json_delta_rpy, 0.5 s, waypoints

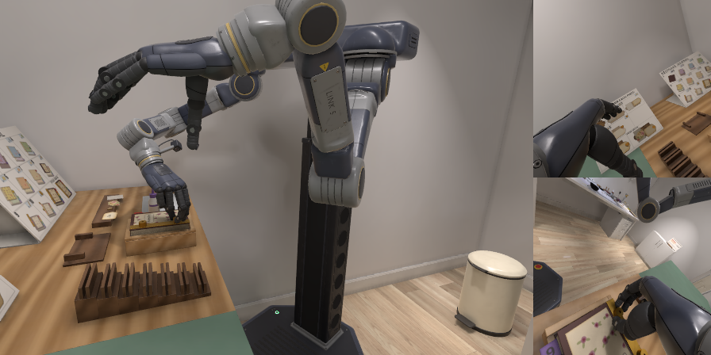R 431 -86 80, -1 11 -99, -11 99 11, 15, tips 15 31 124, 23 62 125, 6 61 125, -10 40 66, -22 39 60. L 599 177 338, 20 -45 -87, -73 52 -44, 96, tips 15 12 123, 21 -106 124, 4 -106 125, -13 -107 122, -28 -104 102. Base. Camera 781 568 371, -69 -67 -25, -70 71 2

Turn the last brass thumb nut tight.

{"right": {"position": {"x": 0.6, "y": 0.1, "z": 0.0}, "grip": 0.00, "thumb": {"thumb_x": 1.0, "thumb_y": 18.6, "thumb_z": -5.7}, "index": {"index_x": -0.7, "index_y": -9.4, "index_z": -2.6}, "middle": {"middle_x": -0.4, "middle_y": -9.9, "middle_z": -3.6}, "ring": {"ring_x": 0.0, "ring_y": 0.0, "ring_z": -3.0}, "little": {"little_x": 1.0, "little_y": 0.0, "little_z": -3.0}}, "left": {"position": {"x": 0.0, "y": 0.1, "z": 0.0}}, "base": {"forward": 0.0, "left": -0.1, "turn_left": 0.0}}
